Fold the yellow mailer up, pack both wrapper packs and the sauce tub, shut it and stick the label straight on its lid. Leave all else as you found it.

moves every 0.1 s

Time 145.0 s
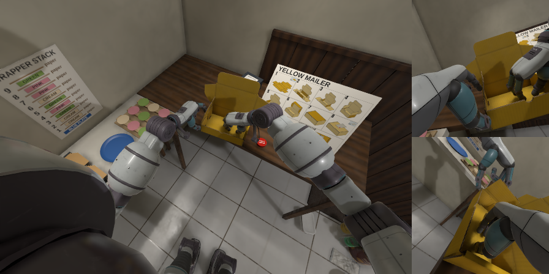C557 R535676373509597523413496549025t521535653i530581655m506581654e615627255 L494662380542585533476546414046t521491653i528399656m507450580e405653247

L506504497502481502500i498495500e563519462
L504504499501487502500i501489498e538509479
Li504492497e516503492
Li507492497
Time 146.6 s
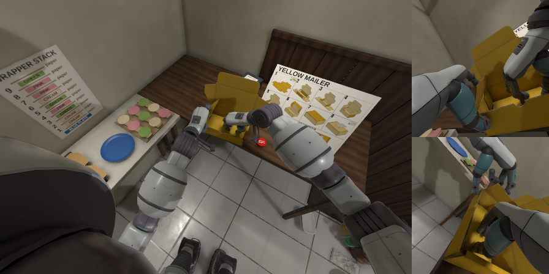C557 R535676374508597524413495549024t521536653i530581654m506581654e614627256 L500662379518580557484560421054t518495653i530392654m507450580e432659230

L512502503496515509500t507491502i509493498e442492546
L514505503492515507500t510486501i507497499
Rt501500501 L515505504488515507500t511484501i502502502
Ri502509503 L514508504486513507500
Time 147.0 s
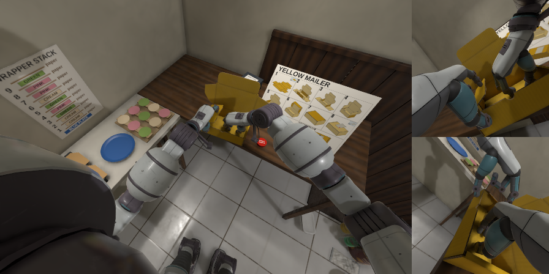C557 R535676374509597524413496549024t521536653i530580654m506581654e615627256 L505663378519588544463548420050t525489654i536387654m507450580e413655248

L511508506484507507500
Rt501499500i502509502 L510509507484502508500
Ri502510502 L510509507485497510500
Rt502499500 L508508507487494513500
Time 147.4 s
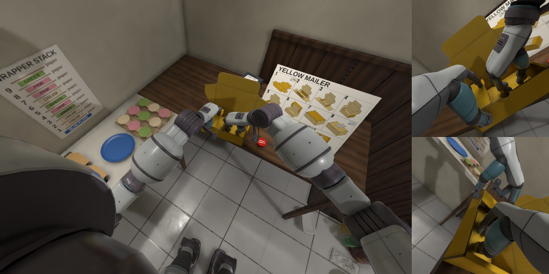C557 R535676374509597524413496549024t521536653i530580654m506581654e615627256 L508666378508596525458526413047t527487654i535390654m507450580e412653265

L505510507488494515500
Ri502510502 L499511508490496517500
Rt502498500 L494512508493498518500
L490511509495498518500
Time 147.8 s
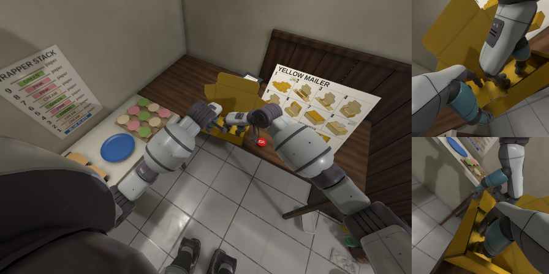C557 R535676374508597524413495549024t521536653i530581654m506581654e614627256 L506670379485598514458507409046t531485654i536389654m507450580e420653276

L488508509497499515500
Rt502497501 L487504510498499510500
L487502508
L488501508
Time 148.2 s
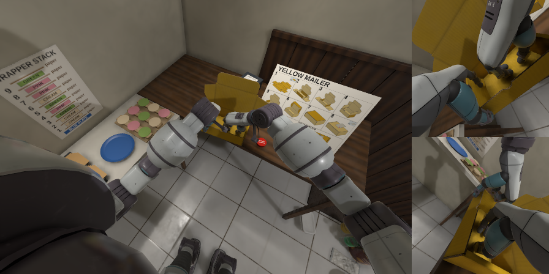C557 R535676374508597524413496549024t521536653i530581654m506581654e614627256 L501671381474596512458500409044t531483654i537389654m507450580e421652281

L489500508t492512498i492509500e491497504
L491500508t488512498i491513500
L493500506t487511498i492516500
Lt496505499i493515500
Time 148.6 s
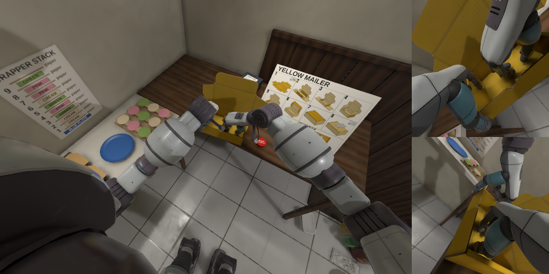C557 R534676374508597524413495549026t522536653i530584655m506581654e614627256 L499670382474596512457500410051t519495652i531397655m507450580e418651282

Rt501496501i501506502 Lt502500500i493511499
Ri501504502 Lt505497501i493504499
Ri501503502 Li493498499
Ri501502501 Lt502497501i495490499
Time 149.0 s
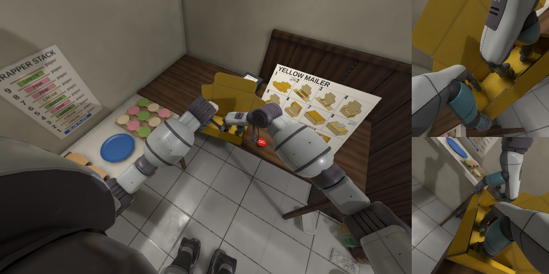C557 R534676374508597523413495549028t522534654i530585656m506581654e614627256 L499670382475596512457500410047t523493653i527400654m507450580e418651282

Ri500501501 Li498484498
R504519499 L497503504500497501500i501482499
R504521499t500498500i500500501 L501504501500496501500i504481498
Rt500499500i501499500 L505507498500495500500i506489500
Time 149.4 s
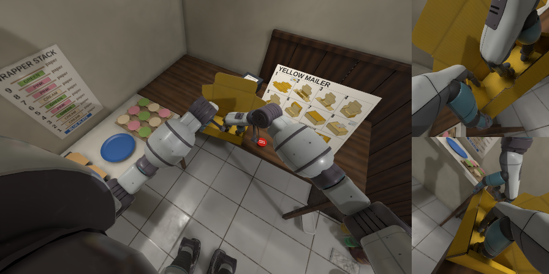C557 R535676374508597524413495549029t521533654i530583656m506581654e615627256 L500671381474596512459500409056t524491654i530380653m507450580e420651281

Ri501499500 L507509496499496500500i506502501
Rt501501500 L504512498499497499500i504508502
Ri501498500 L500513501499498498500i502506501
Rt501501500 L496508503499499498500i502503501
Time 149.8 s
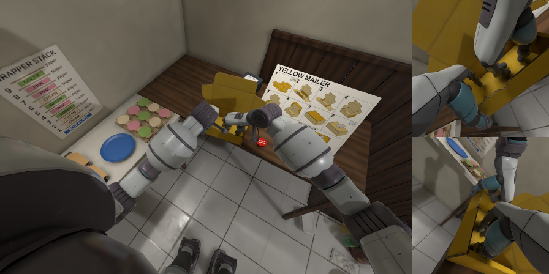C557 R534676374508597524413495549029t521533653i530584656m506581654e614627256 L501674380476597510463500407054t524491654i536385654m507450580e421652278

Ri501497499 L495498504499500498500i503501501
Rt501502500i501496499 L494492505i503502501
Ri501495499 L493493506499500500500i502502500m500501500
Rt501502500i501494499 L492497507500500502500i502502500
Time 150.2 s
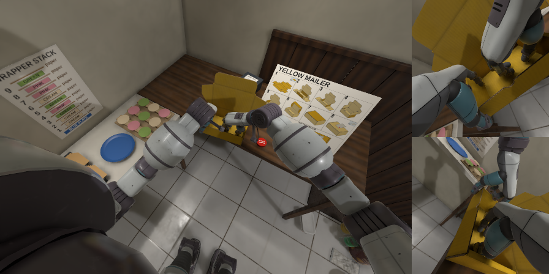C557 R534676374508597523413496549029t521534653i530585655m506581654e614627256 L498672381477597509462500408053t524491654i540386655m507450580e419652279

Ri501493499 L492499507501500504500i501502500
Rt501503500i501492499 L494501505501499504500
L497501503501499503500
Ri500491499
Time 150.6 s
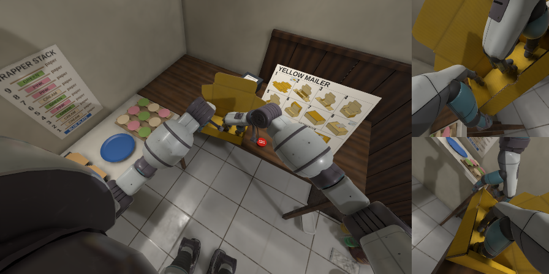C557 R534676374508597523413496550028t521534654i530585655m506581654e614627256 L496671381473596511462500408052t524491654i543386655m507451580e418651280

Ri500490499 Lm500499500
Rt501504499i500489498 L499502503
hold
Ri500489498 L497502504
R506519499i500489498 L494501505
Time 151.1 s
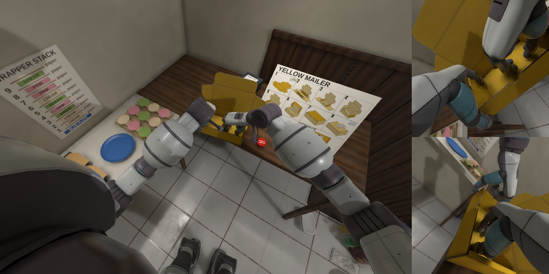C557 R534676374508597524413495549027t521535653i530583655m506581654e614627256 L496671382473596511461500408053t524491654i544387655m507450580e418651280

Ri501488498 L492501505
L492502506
Ri501488497 L494502505
Ri500488497
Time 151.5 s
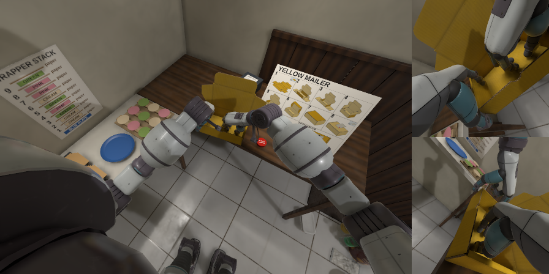C557 R534676374507597524413494549024t522537653i530583655m506581654e614627256 L494671382473596511460500408053t524491654i546386655m507450580e416651280

Ri500487497
Rt501500500
hold
Ri500486496 L499502503499497498500
Rt501499500 L502502502497497494500
